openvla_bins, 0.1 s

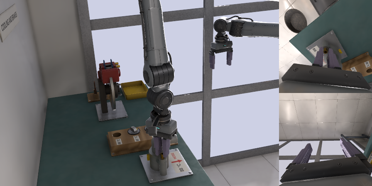R 427 -150 1623, 7 92 40, -92 21 -32, 94. L 79 203 1067, 7 92 40, -85 -16 50, 18. Base. Camera 715, -7 -92 -40

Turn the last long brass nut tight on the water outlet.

128 128 128 128 128 128 255 129 128 128 125 88 111 50 128 128 128
